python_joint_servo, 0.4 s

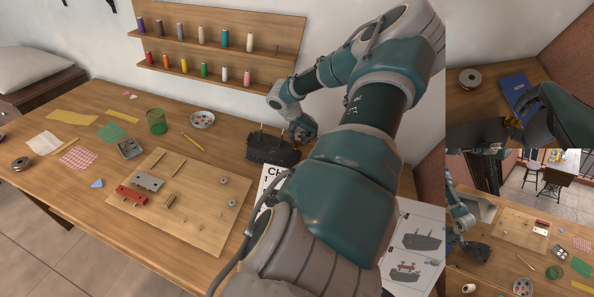R joints 18 112 -68 87 86 -68 132, 145 -709 134, -1 1 -100, -81 -58 0, 25, tips 15 27 124, 23 67 126, 6 67 125, -10 41 66, -22 39 59. Torso joints 734. Base. Head -60 45. Camera 92 -77 658, 36 -61 -71, -86 -51 0
arm.servo_j([0.310, 1.961, -1.194, 1.518, 1.499, -1.180, 2.301])
arm.gripper.move(0.025)
arm.move_thumb(0.015, 0.027, 0.124)
arm.move_index(0.023, 0.067, 0.126)
arm.move_middle(0.006, 0.067, 0.125)
arm.move_ring(-0.010, 0.041, 0.066)
arm.move_little(-0.022, 0.039, 0.059)
torso.move(0.734)
base.move(0.000, 0.000, 0.000)
head.move(-1.039, 0.779)

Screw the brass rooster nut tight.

arm.servo_j([0.329, 2.096, -1.289, 1.729, 1.309, -0.937, 2.183])
arm.gripper.move(0.024)
arm.move_ring(-0.010, 0.040, 0.066)
arm.move_little(-0.021, 0.039, 0.059)
